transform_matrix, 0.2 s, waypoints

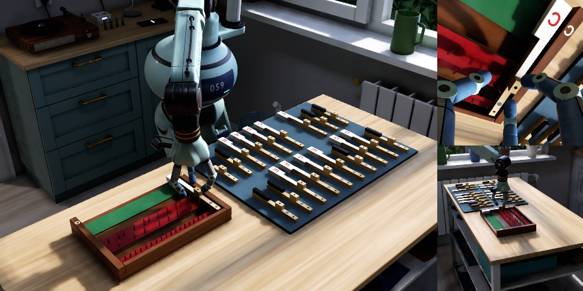R 496 -431 75, -2 9 -100, -1 100 9, 40, tips 0 -36 149, 21 12 147, -21 13 147. Base. Camera 1351 -1065 837, -66 55 -52, 65 76 -1
matrix: -1.000 -0.015 -0.018 0.496 -0.017 0.995 0.093 -0.431 0.017 0.094 -0.995 0.075; gripper: 0.040; thumb: 0.000 -0.036 0.149; index: 0.021 0.012 0.147; middle: -0.021 0.013 0.147
base: 0.000 0.000 0.000

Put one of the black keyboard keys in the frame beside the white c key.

matrix: -1.000 -0.015 -0.019 0.505 -0.017 0.996 0.093 -0.397 0.017 0.093 -0.995 0.095; gripper: 0.036; thumb: 0.000 -0.027 0.147; middle: -0.022 0.013 0.147
